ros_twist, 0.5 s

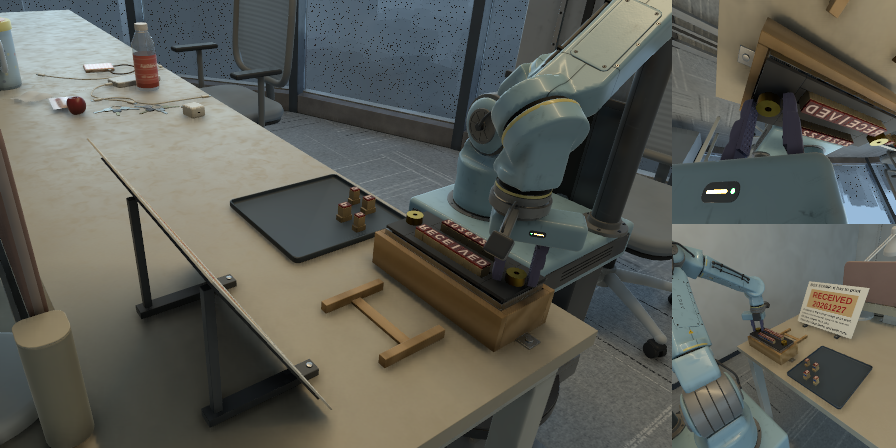R 408 285 835, -1 -1 -100, 62 -79 0, 30. Camera 930 608 1211, -54 -69 -49, -80 59 5

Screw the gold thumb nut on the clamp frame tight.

twist: {linear: {x: 0.008, y: 0.030, z: 0.000}, angular: {x: 0.01, y: 0.00, z: 2.14}}
gripper: {position: 0.030}
